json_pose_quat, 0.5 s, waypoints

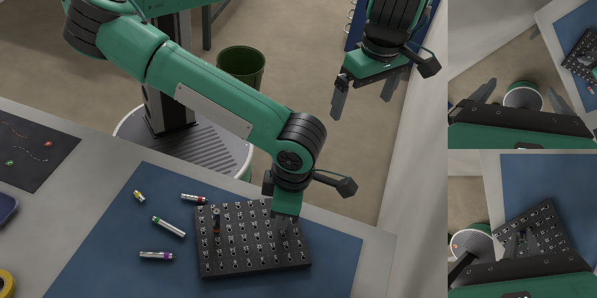R 766 -72 44, 0 0 -100, 78 -63 0, 20. L 680 137 179, 0 0 -100, 0 -100 0, 110. Camera 1105 -371 729, -59 30 -75, 44 90 1
{"right": {"position": [0.766, -0.072, 0.044], "rotation": [0.002, -0.902, -0.432, 0.000], "gripper": 0.020}, "left": {"position": [0.680, 0.137, 0.179], "rotation": [0.000, -1.000, -0.001, 0.001], "gripper": 0.110}}

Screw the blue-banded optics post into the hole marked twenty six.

{"right": {"rotation": [0.003, -0.629, -0.777, 0.003]}}
